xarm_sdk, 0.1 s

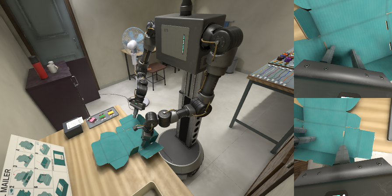R 413 -94 886, 49 12 -86, 32 -95 5, 0. L 459 79 817, 29 -19 -94, -54 -84 0, 50. Base. Camera 690 583 1584, -41 -69 -60, -83 56 -8
right.set_servo_cartesian([413.3, -94.1, 886.1, 176.6, -30.0, 20.5])
right.set_gripper_position(0)
left.set_servo_cartesian([459.2, 78.5, 817.4, 180.0, -20.2, -32.6])
left.set_gripper_position(387)
base.move(0.0, 0.0, 0.0)

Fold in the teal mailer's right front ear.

right.set_servo_cartesian([374.1, -103.4, 888.8, 177.1, -29.9, 19.1])
left.set_servo_cartesian([460.1, 79.1, 811.5, 179.8, -20.1, -32.4])
left.set_gripper_position(388)
base.move(-0.1, 0.0, 0.0)
